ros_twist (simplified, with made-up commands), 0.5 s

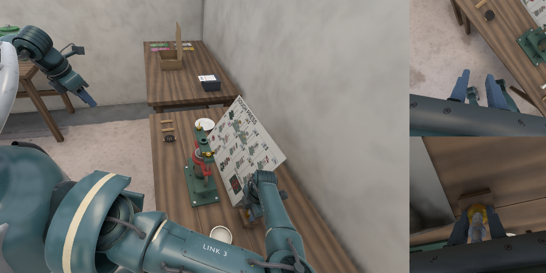R 308 -535 55, 2 0 -100, -91 -41 -1, 31. L 404 63 377, 31 -15 -94, -44 -90 0, 30. Base. Camera -79 -402 749, 74 11 -67, 19 -98 5

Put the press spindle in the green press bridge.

right_twist: {linear: {x: 0.015, y: 0.028, z: 0.164}, angular: {x: -0.02, y: 0.01, z: 0.16}}
right_gripper: {position: 0.000}
left_twist: {linear: {x: 0.000, y: 0.000, z: 0.000}, angular: {x: 0.00, y: 0.00, z: 0.00}}
left_gripper: {position: 0.030}
cmd_vel: {linear: {x: 0.000, y: 0.000}, angular: {z: 0.000}}
